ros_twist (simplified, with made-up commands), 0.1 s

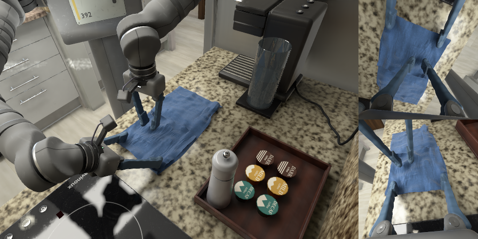R 592 -40 19, -33 69 -64, 90 43 0, 123. L 531 14 44, 4 -6 -100, -81 -59 0, 19. Camera 987 -74 521, -65 26 -72, 41 91 -4

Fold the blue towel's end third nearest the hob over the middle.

right_twist: {linear: {x: 0.000, y: 0.000, z: 0.000}, angular: {x: 0.00, y: 0.00, z: 0.00}}
right_gripper: {position: 0.123}
left_twist: {linear: {x: -0.015, y: 0.000, z: -0.067}, angular: {x: 0.00, y: 0.00, z: 0.00}}
left_gripper: {position: 0.019}
